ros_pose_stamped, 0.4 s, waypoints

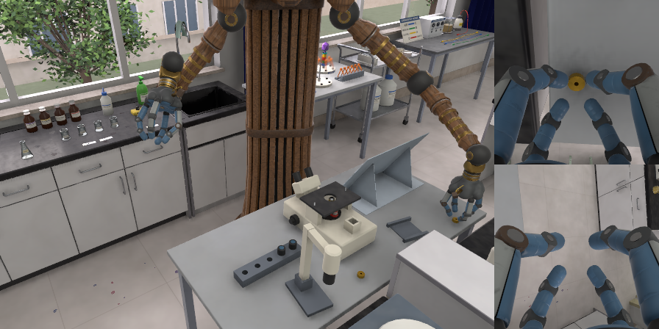R 622 -518 469, 67 -21 -71, -20 -98 10, 50, tips 0 -35 179, 35 0 179, 0 35 179, -35 0 179. L 582 677 48, 0 0 -100, -13 -99 0, 40, tips 0 31 178, 28 0 178, 0 -29 178, -29 0 178. Base. Camera 1813 -237 1073, -85 2 -52, 4 100 -2
right_pose: {position: {x: 0.6222, y: -0.5183, z: 0.4691}, orientation: {x: 0.921, y: -0.072, z: 0.373, w: 0.086}}
right_gripper: {position: 0.0503}
right_thumb: {thumb_x: 0.0000, thumb_y: -0.0349, thumb_z: 0.1789}
right_index: {index_x: 0.0350, index_y: 0.0000, index_z: 0.1785}
right_middle: {middle_x: 0.0000, middle_y: 0.0350, middle_z: 0.1785}
right_ring: {ring_x: -0.0348, ring_y: 0.0000, ring_z: 0.1786}
left_pose: {position: {x: 0.5822, y: 0.6768, z: 0.0484}, orientation: {x: 0.998, y: -0.067, z: -0.001, w: 0.001}}
left_gripper: {position: 0.0398}
left_thumb: {thumb_x: 0.0000, thumb_y: 0.0305, thumb_z: 0.1784}
left_index: {index_x: 0.0285, index_y: 0.0000, index_z: 0.1782}
left_middle: {middle_x: -0.0001, middle_y: -0.0288, middle_z: 0.1784}
left_ring: {ring_x: -0.0287, ring_y: 0.0002, ring_z: 0.1783}
base: {forward: 0.0000, left: 0.0000, turn_left: 0.000}

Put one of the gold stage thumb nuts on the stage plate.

right_pose: {position: {x: 0.6222, y: -0.5182, z: 0.4692}, orientation: {x: 0.921, y: -0.072, z: 0.373, w: 0.085}}
right_gripper: {position: 0.0500}
right_index: {index_x: 0.0352, index_y: 0.0000, index_z: 0.1785}
right_middle: {middle_x: 0.0000, middle_y: 0.0351, middle_z: 0.1785}
right_ring: {ring_x: -0.0344, ring_y: 0.0000, ring_z: 0.1794}
left_pose: {position: {x: 0.5827, y: 0.6761, z: 0.0301}, orientation: {x: 0.998, y: -0.067, z: 0.000, w: 0.000}}
left_gripper: {position: 0.0410}
left_thumb: {thumb_x: 0.0000, thumb_y: 0.0305, thumb_z: 0.1782}
left_index: {index_x: 0.0303, index_y: 0.0000, index_z: 0.1786}
left_middle: {middle_x: 0.0000, middle_y: -0.0306, middle_z: 0.1787}
left_ring: {ring_x: -0.0305, ring_y: 0.0002, ring_z: 0.1787}
base: {forward: -0.0001, left: 0.0001, turn_left: 0.000}
